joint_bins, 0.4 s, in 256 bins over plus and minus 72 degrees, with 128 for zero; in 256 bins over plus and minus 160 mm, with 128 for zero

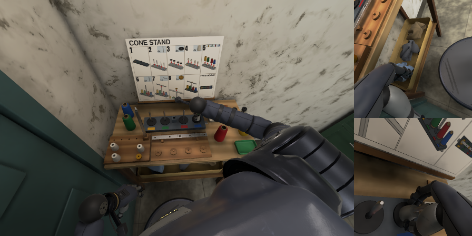R joints 9 51 -26 111 13 -93 89, 458 -402 56, -1 0 -100, 53 -85 -1, 30, tips 15 24 125, 24 69 125, 7 69 126, -10 42 56, -22 42 51. L joints -15 14 -25 123 20 -88 -38, 267 97 -22, -13 25 -96, -34 90 28, 96, tips 15 12 123, 21 -106 124, 4 -106 125, -13 -107 122, -28 -104 102. Torso joints 737. Base. Head -33 52. Camera 113 -41 661, 52 -33 -79, -54 -84 0

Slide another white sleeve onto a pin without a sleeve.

136 137 132 145 141 114 120 112 128 125 128 128 131 128 128 132 128 128 127 133 128 127 132 128 128 128 128 128 128 128 255 128 128 128 128 128 128 128 128 128 128 128 128 128 128 128 127 128 128 128 128 128
